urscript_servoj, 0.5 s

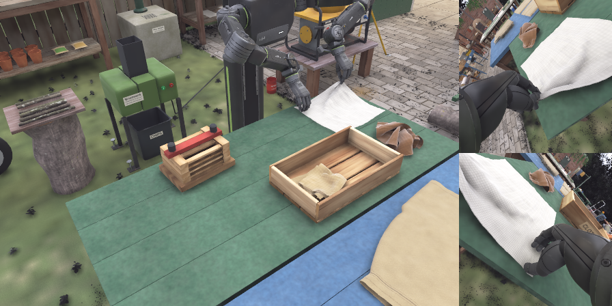R joints 92 32 -125 127 32 -75 115, 428 -91 13, 0 -1 -100, 100 -3 0, 33, tips 12 17 104, 18 62 105, 3 62 105, -11 63 102, -24 64 92. L joints 100 46 -119 130 46 -67 94, 443 131 71, -9 0 -100, -99 5 9, 0, tips 17 -50 98, 19 -54 107, 4 -34 100, -11 -39 102, -23 -41 92. Torso joints 679. Base. Camera 1434 -1149 858, -67 44 -60, 59 81 -6
servoj([1.6110, 0.5669, -2.1780, 2.2209, 0.5566, -1.3045, 2.0052]) # right
rq_move(150) # right
set_thumb([0.012, 0.017, 0.104]) # right
set_index([0.018, 0.062, 0.105]) # right
set_middle([0.003, 0.062, 0.105]) # right
set_ring([-0.011, 0.063, 0.102]) # right
set_little([-0.024, 0.064, 0.092]) # right
servoj([1.7457, 0.8004, -2.0778, 2.2607, 0.8110, -1.1701, 1.6377]) # left
rq_move(255) # left
set_thumb([0.017, -0.050, 0.098]) # left
set_index([0.019, -0.054, 0.107]) # left
set_middle([0.004, -0.034, 0.100]) # left
set_ring([-0.011, -0.039, 0.102]) # left
set_little([-0.023, -0.041, 0.092]) # left
set_torso([0.679])
set_base([0.000, 0.000, 0.0000])

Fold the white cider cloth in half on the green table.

servoj([1.6068, 0.5654, -2.1803, 2.2188, 0.5537, -1.3036, 2.0069]) # right
rq_move(255) # right
set_thumb([0.018, 0.062, 0.083]) # right
set_index([0.017, 0.035, 0.097]) # right
set_middle([0.004, 0.048, 0.101]) # right
set_ring([-0.011, 0.054, 0.102]) # right
set_little([-0.023, 0.056, 0.092]) # right
servoj([1.7468, 0.8008, -2.0773, 2.2620, 0.8117, -1.1710, 1.6377]) # left
set_thumb([0.022, -0.080, 0.068]) # left
set_index([0.015, -0.014, 0.085]) # left
set_middle([0.005, -0.031, 0.097]) # left
set_ring([-0.010, -0.040, 0.102]) # left
set_little([-0.023, -0.040, 0.092]) # left
